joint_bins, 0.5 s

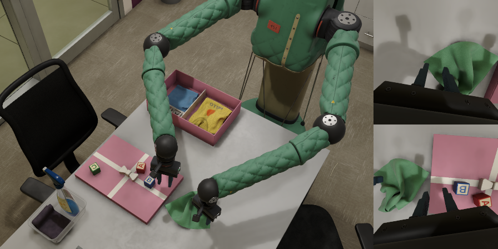R joints 87 20 -93 65 -97 75 28, 1017 -62 859, 17 5 -98, 30 -95 0, 34. L joints 87 21 -101 56 92 -74 26, 1036 143 803, 7 -2 -100, -18 -98 0, 35. Torso joints 607. Base. Camera 1670 474 2324, -51 -34 -79, -56 83 1

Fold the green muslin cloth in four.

128 127 128 127 129 128 126 79 127 127 128 127 128 128 128 81 128 128 128 128
